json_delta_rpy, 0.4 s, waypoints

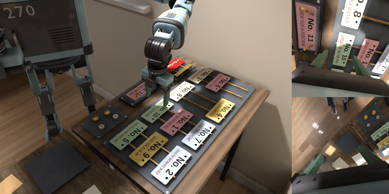R 425 -80 254, 0 0 -100, 0 100 0, 110. L 361 355 66, 0 0 -100, 87 50 0, 76. Base. Camera 976 110 627, -73 24 -64, 32 95 -2

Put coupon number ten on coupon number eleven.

{"right": {"position": {"x": -0.2, "y": 0.0, "z": 0.1}}, "left": {"position": {"x": 9.5, "y": 3.1, "z": -24.0}, "rotation": {"roll": 0.0, "pitch": -0.7, "yaw": -0.2}}, "base": {"forward": 0.0, "left": 0.1, "turn_left": 0.0}}
